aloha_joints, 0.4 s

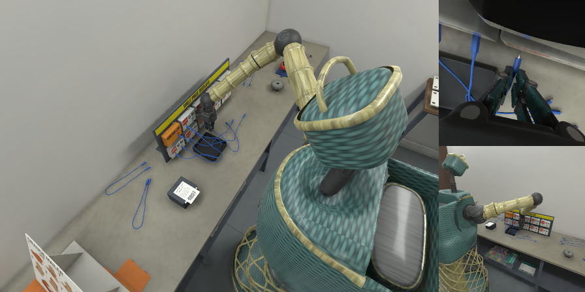R joints 118 52 31 104 -83 -50 44, 706 -409 858, 5 -1 -100, -4 -100 1, 11. Torso joints 710. Base. Camera 147 337 1912, 33 -49 -81, -86 -51 -4
[2.051, 0.907, 0.539, 1.820, -1.454, -0.866, 0.772, 0.09, 0.710, 0.000, 0.000, 0.000]

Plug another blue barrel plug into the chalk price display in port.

[2.041, 0.894, 0.545, 1.796, -1.438, -0.863, 0.756, 0.00, 0.711, 0.000, 0.000, 0.000]
